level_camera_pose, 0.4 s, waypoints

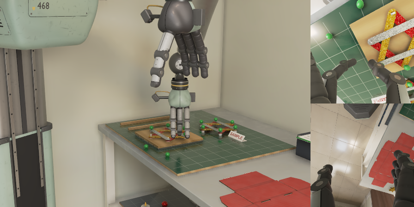R 46 130 795, -1 100 0, 59 0 81, 126, tips 0 -75 145, 23 74 147, 0 74 147, -23 74 147. L 85 411 1311, 1 100 0, 3 0 100, 24, tips 0 22 145, 23 -102 130, 0 -20 147, -23 -100 131. Base. Camera 487, 0 24 97, 100 0 0
R511533449499600500559500581126t500500500i500500500m500500500r500500500 L521603578501600500503500600024t500500500i500500500m500500500r500500500 B500500500

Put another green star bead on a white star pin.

R511532448500600500559500581126 L510606556501600500503500600024i500499499r500497497
